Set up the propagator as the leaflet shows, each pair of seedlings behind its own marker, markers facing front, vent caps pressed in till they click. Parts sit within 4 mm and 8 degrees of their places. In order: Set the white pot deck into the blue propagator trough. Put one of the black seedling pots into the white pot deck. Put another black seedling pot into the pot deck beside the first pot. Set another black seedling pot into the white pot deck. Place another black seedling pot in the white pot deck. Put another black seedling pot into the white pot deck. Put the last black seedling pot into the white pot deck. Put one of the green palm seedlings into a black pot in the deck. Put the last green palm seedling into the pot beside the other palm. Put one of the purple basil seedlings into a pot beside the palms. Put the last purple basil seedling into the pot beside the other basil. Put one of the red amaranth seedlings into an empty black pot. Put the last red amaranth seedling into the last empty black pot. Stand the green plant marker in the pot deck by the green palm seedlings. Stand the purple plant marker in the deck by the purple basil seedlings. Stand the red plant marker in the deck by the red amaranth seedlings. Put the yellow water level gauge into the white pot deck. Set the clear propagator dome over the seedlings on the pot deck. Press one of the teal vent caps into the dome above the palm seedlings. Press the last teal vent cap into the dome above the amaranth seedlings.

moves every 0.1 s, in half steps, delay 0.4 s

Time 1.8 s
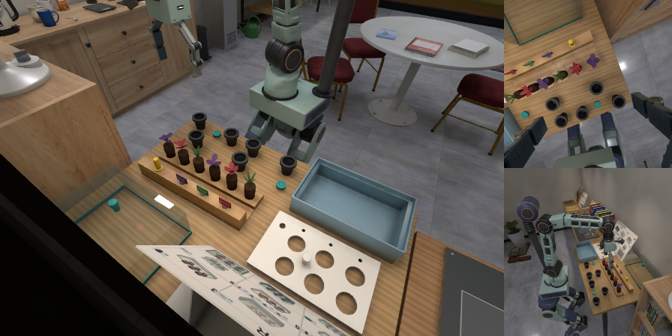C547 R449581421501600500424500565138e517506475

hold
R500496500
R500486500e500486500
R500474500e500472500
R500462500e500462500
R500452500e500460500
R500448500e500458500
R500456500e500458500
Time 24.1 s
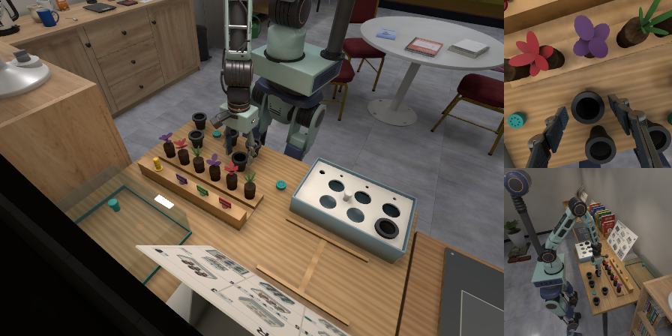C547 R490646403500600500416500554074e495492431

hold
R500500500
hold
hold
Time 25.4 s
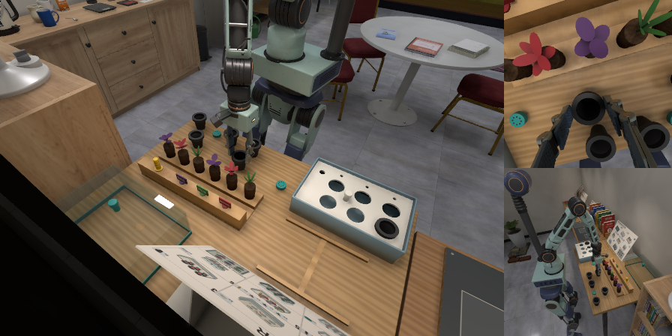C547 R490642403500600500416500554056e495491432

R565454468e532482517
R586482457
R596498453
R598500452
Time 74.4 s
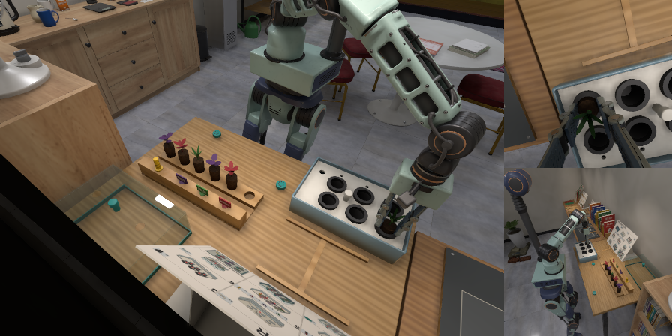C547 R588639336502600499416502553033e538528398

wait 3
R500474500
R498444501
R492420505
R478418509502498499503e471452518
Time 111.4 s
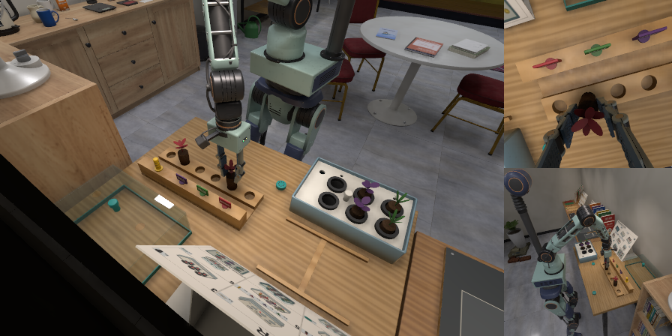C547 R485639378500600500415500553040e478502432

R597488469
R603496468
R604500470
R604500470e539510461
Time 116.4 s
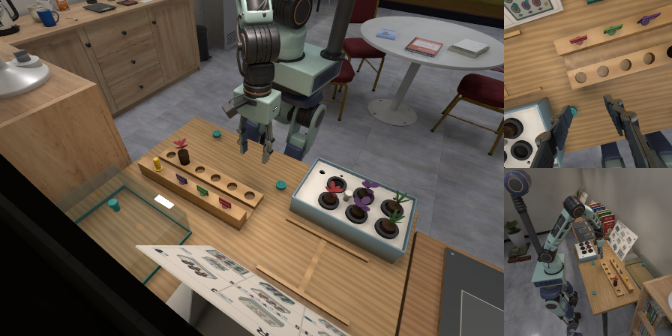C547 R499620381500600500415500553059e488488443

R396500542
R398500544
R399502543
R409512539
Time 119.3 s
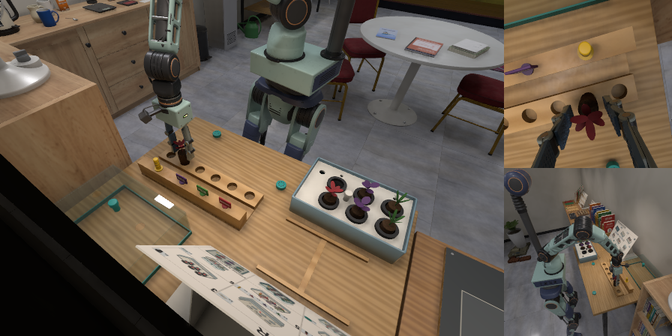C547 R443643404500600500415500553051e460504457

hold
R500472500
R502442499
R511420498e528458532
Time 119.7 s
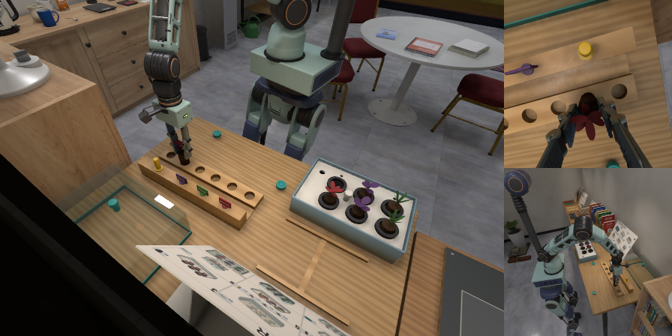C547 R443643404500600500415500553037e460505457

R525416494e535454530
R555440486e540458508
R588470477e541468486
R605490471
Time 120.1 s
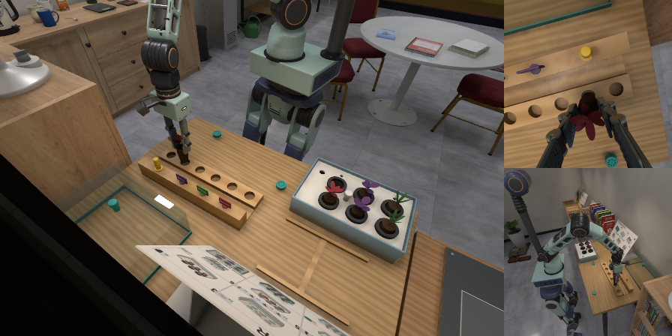C547 R443635404500600500415500553037e462501459

R607498470
R608500472
R606500473
R609500471
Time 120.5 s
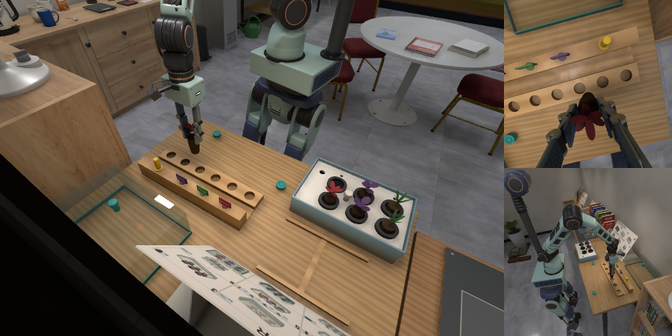C547 R457624400500600500415500553037e471491461

R607500470e536494463
R606500473e533498462
R608500472
R608500472
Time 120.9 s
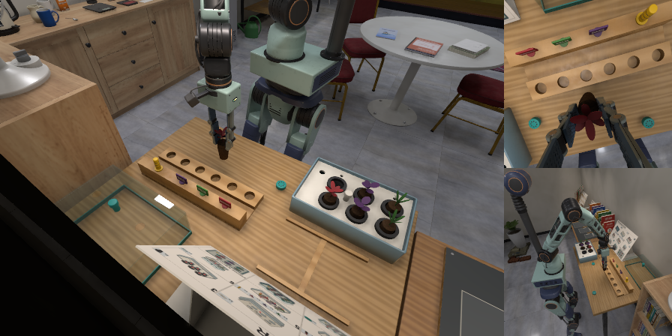C547 R481623394499600500416500554037e481487453

R608500472
R609500471
R608500472
R604500474e538514459
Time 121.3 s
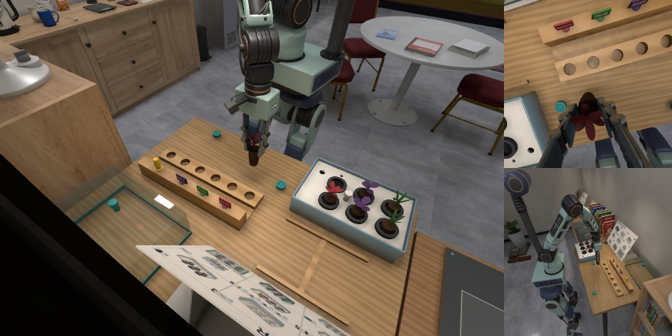C547 R504624388499600500415499553037e490486444

R606500473
R608500472
R606500473
R600500474
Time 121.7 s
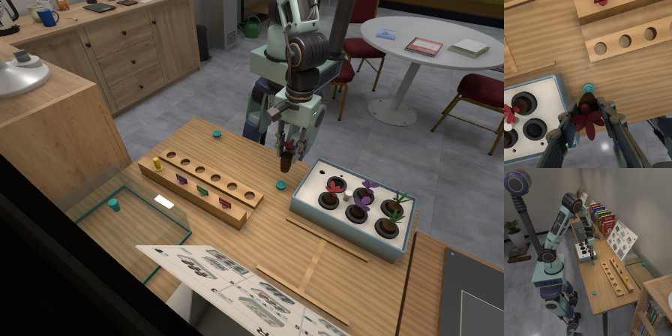C547 R528624382499600500416499553037e501487434

R589500476
R565498483
R540500489
R520500494
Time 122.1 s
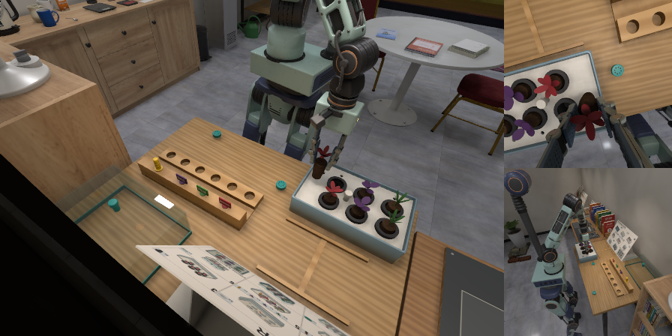C547 R551624376499600500415499553037e511490425

hold
hold
hold
R500518500502500499500
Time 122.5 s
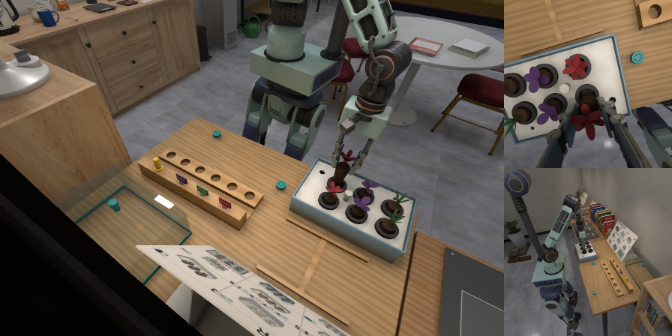C547 R564624373499600500416499553037e520494420

R500538500e499524477
R502554499e503530472
R500558500e510532470
R500548500
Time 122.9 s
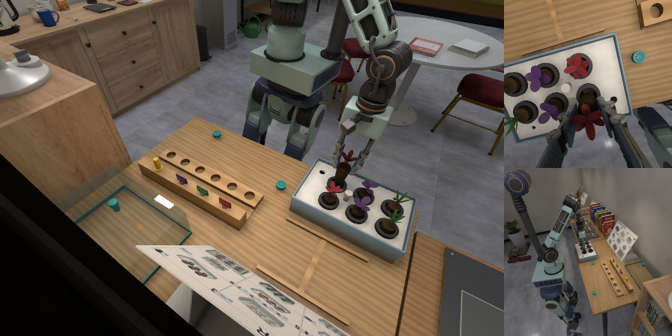C547 R564624373500600500415500553037e520494420

R500534500
R500518500
R500508500500500500519
R500502500
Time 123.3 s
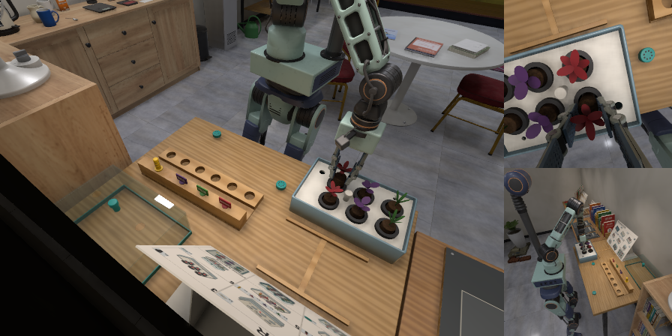C547 R564636373500600501415499553037e521500414

hold
hold
hold
hold
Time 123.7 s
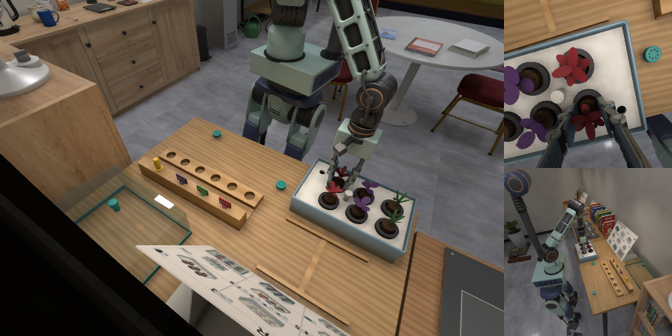C547 R564639373500600501416499554040e522503411

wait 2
R500474500
R497444499
R487422499
R473420498
R443448496500498500500
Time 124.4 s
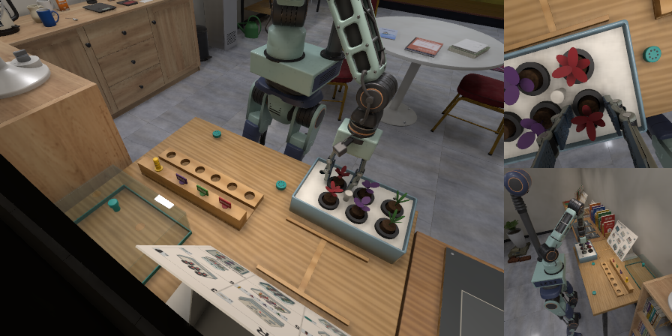C547 R564639373500600501416499554057e522503411

R412480492e446488527
R395504491e440500517
R392512490e442504513
R390514492e445506514
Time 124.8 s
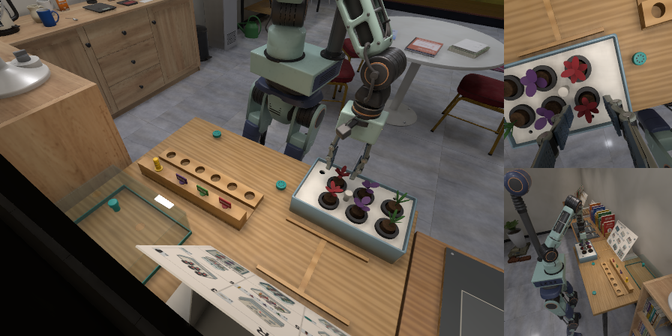C547 R561624372500600500416500554057e518494419

R392514490e446510515
R392512490e448510514
R390512492e448512514
R389514493e448516514
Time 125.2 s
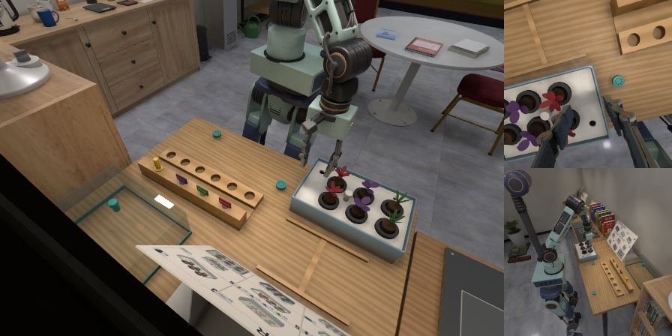C547 R540623370500600501415500553057e506493424

R390514492e450520515
R390512492e450522515
R392512490e449524513
R392512490
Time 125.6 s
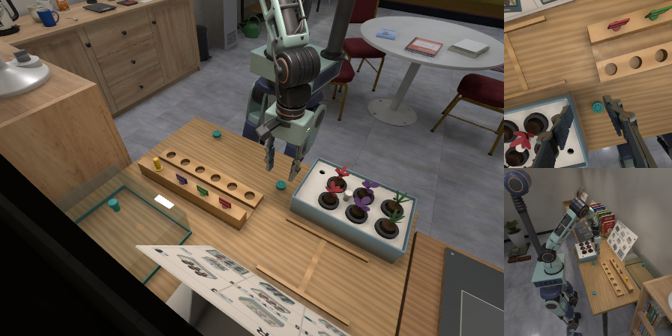C547 R516626368501600501415500553057e493495428

R392514490
R398514492
R408514492
R433514495499498503500
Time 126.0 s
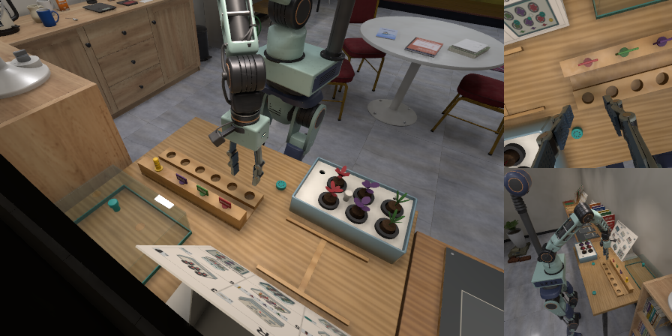C547 R493628366501600501415500553057e482500431

R457514496
R479510497
hold
hold
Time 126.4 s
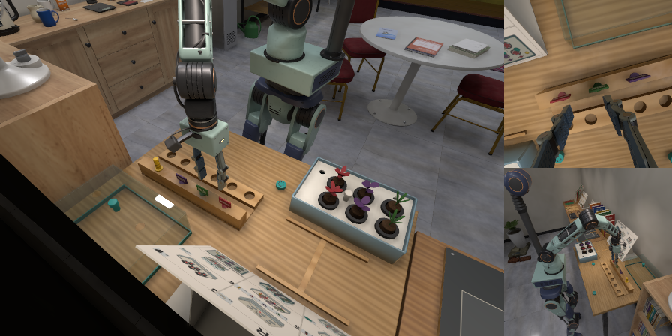C547 R470631364501600501415501553057e472507433

hold
R500516500
R500534500
R500536500
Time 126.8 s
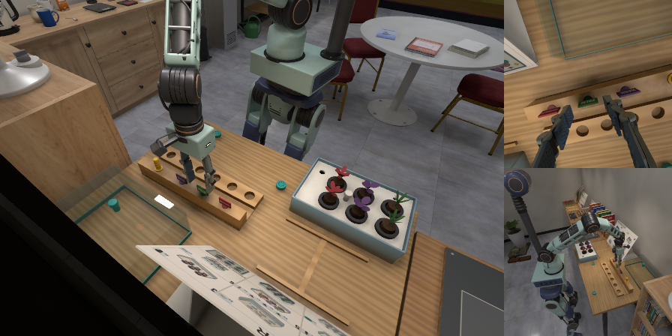C547 R464634364500600501415500552057e470510433

R500528500
R502518499e490514499
R500510500e492508503
Re498500504
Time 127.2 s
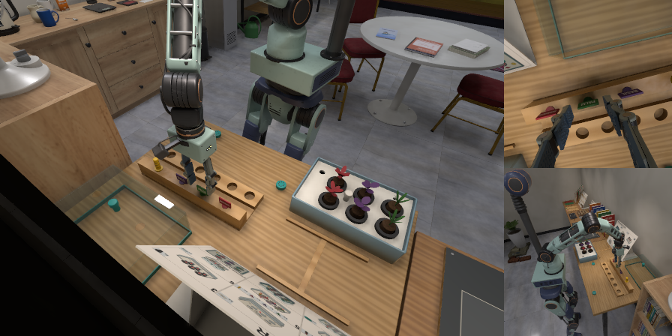C547 R465637364500600501415500552057e470512431

hold
R502500499499500498476
R500500500
hold
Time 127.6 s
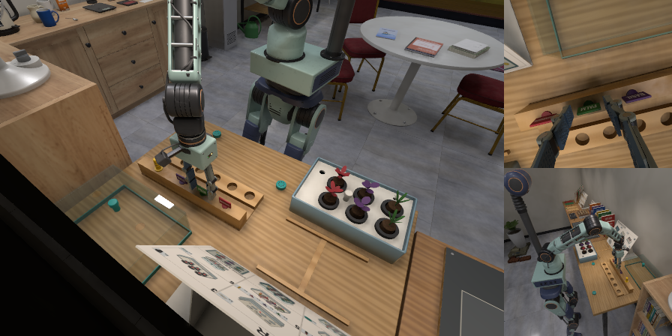C547 R465642364500600501415500552057e468514430

hold
hold
hold
hold
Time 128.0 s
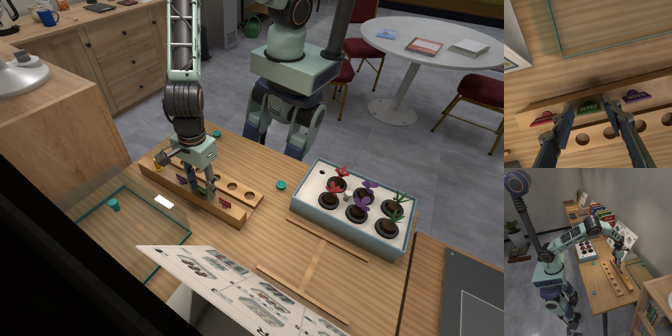C547 R465642364501600500415501552048e468515431

hold
R500474500
R500446500
R500418500
R503404501
R512398500
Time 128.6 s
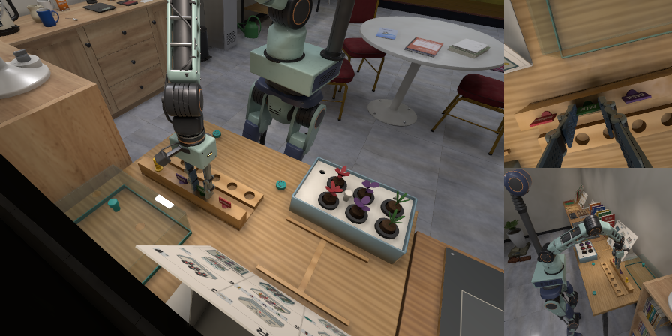C547 R465642364501600500415501552039e468515431

R528410499
R558444498
R589472498e536472496
R604492496e537478488
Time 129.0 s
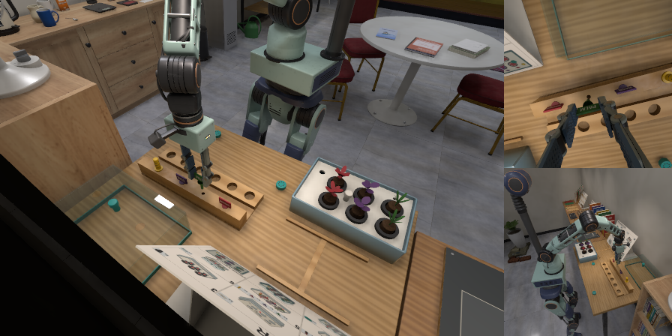C547 R465626364500600500415501552039e471505436

R608498495e540482484
R609500497e540486481
R608500498e540488481
R608500498e541490479
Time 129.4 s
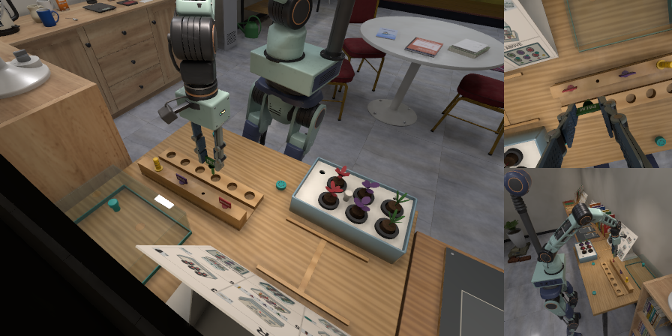C547 R477612364501600500415501552039e478496439

R607500496e543492478
R605500497e543496475
R608500498500502500500e543498475
R607500496
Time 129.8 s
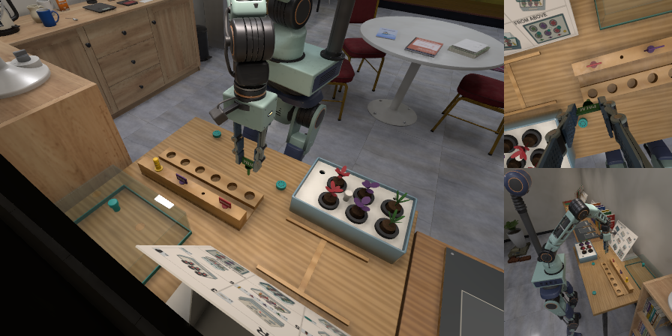C547 R500612363500600500415500552039e488493435

R607500496
R608500498
R606500499501500497500
R608500498
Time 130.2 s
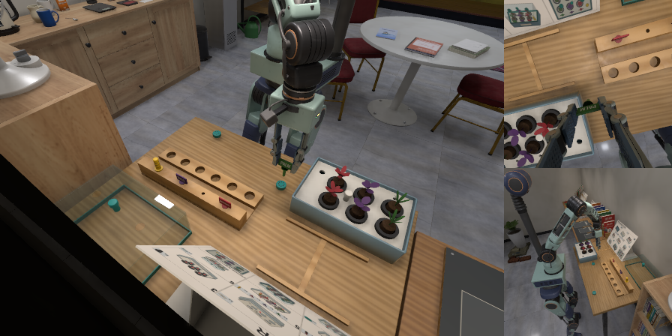C547 R524612363500600500415500553039e498491430

R607500496
R607500496
R608500498e553520471
R608500498e553524471
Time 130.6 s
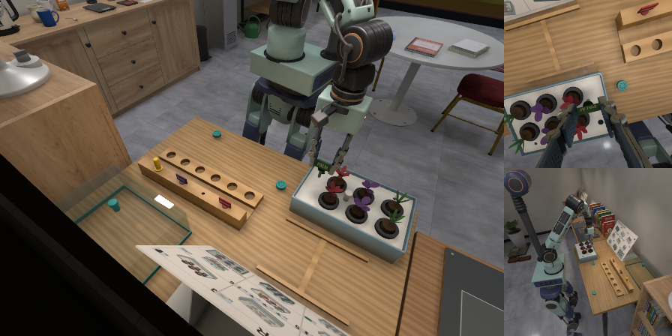C547 R547612362500600501415499553039e509492424

R607500496e558524475
R607500496e563528476
R603504498e563530479
R592522499e559536477
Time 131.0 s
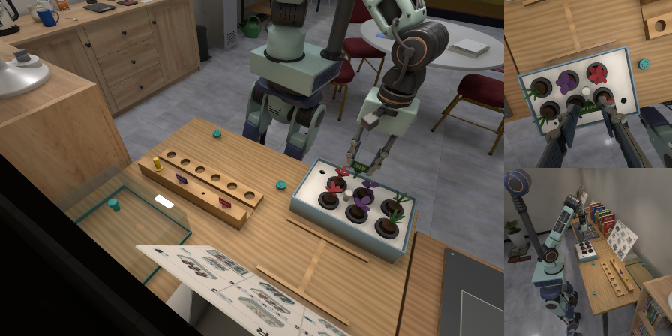C547 R571612362500600501415499553039e521496417

R572544497
R542568499
R513578499
R502566499
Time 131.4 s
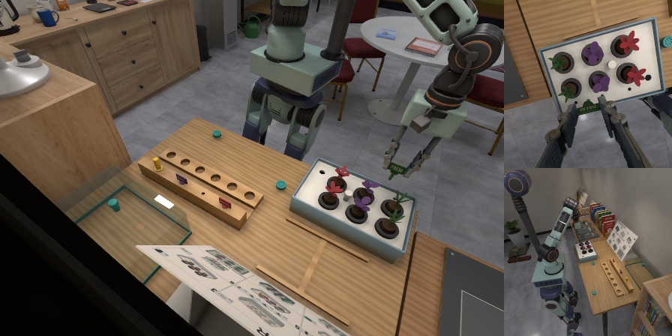C547 R594612361500600501415499553039e535502412

R500544500
R500520500
hold
hold
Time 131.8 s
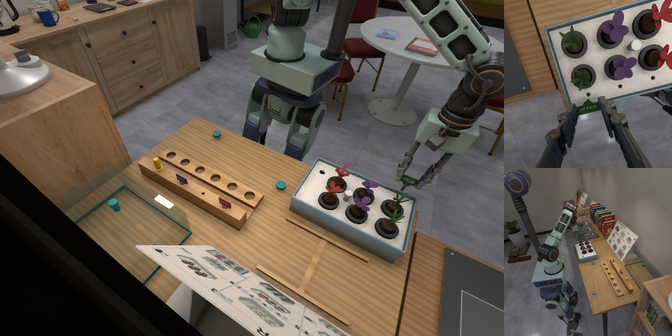C547 R604625361500600501415499553039e543512407

R498500501500502500500
hold
hold
hold
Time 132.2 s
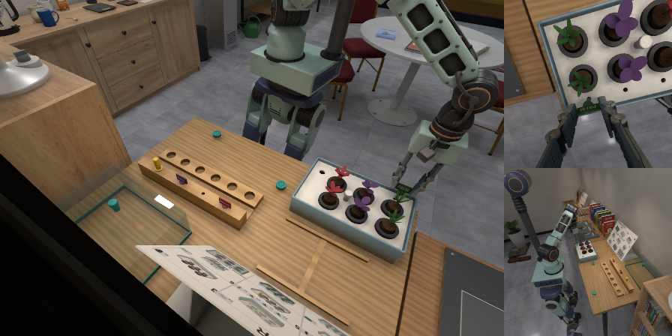C547 R604631361500600500415500553039e544514405

R500502500500498500500
R500506500
R500510500
R500512500
R500512500
R500512500
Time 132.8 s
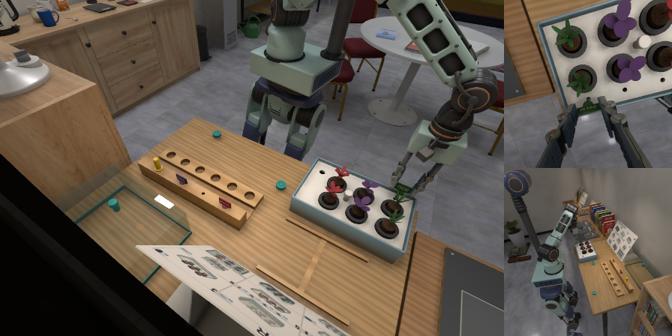C547 R604631361500600500415500553039e544514405

R500512500
R500512500
R500510500
R500510500
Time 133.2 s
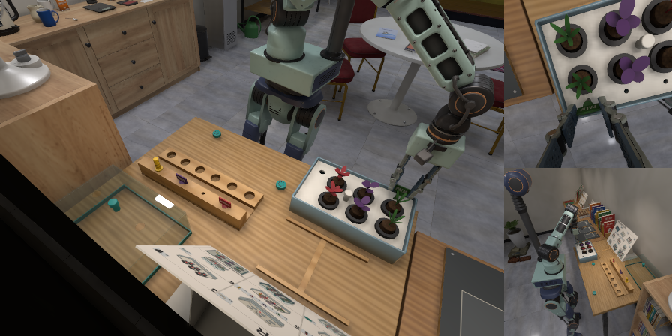C547 R604634361500600500415500553039e545515405

R500512500
R500512500
R500512500
R500512500e494510494
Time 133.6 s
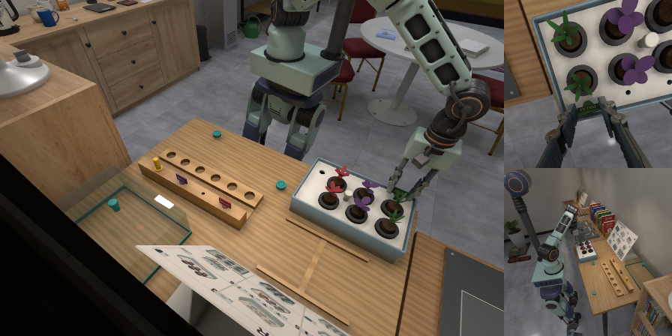C547 R604636361500600500415500553039e545517404

R500510500499500498511
R500506500
hold
R500500500
